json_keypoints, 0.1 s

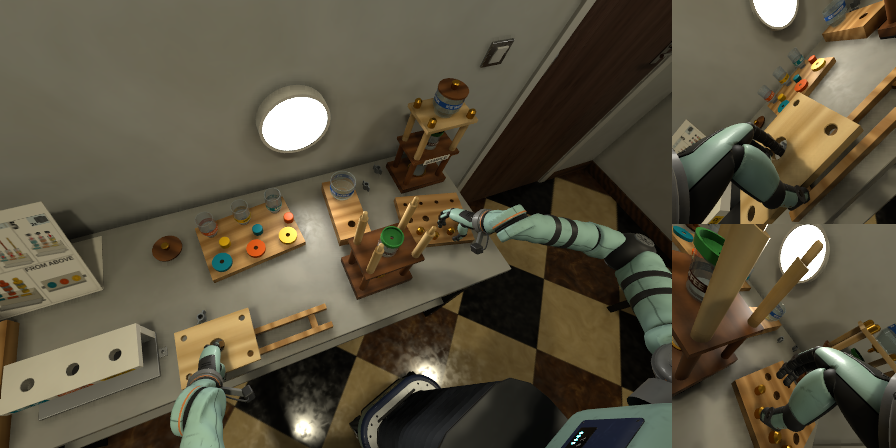R 518 -265 204, -1 0 -100, 100 -6 -1, 39, tips 12 13 104, 20 65 105, 5 66 105. L 580 412 146, 0 0 -100, -97 25 0, 28, tips 12 -10 104, 12 -64 105, 6 -37 53. Base. Camera 390 287 965, 37 -34 -87, -58 -81 7
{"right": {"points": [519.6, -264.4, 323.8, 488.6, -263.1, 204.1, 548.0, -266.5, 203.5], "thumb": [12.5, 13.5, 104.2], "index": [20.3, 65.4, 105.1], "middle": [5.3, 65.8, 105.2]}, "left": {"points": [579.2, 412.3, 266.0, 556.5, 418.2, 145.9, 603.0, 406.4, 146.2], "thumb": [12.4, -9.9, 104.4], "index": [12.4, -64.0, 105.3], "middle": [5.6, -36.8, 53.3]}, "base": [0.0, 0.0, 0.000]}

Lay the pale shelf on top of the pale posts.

{"right": {"points": [537.1, -290.7, 296.1, 506.9, -288.7, 176.2, 566.5, -293.4, 176.0], "thumb": [12.6, 13.3, 104.2], "index": [20.2, 65.5, 105.1], "middle": [5.2, 65.8, 105.2]}, "left": {"points": [579.5, 413.2, 321.2, 563.9, 416.7, 201.2, 596.0, 408.5, 201.3], "thumb": [13.8, -32.1, 100.5], "index": [15.0, -42.8, 100.2], "middle": [5.5, -36.8, 53.9]}}
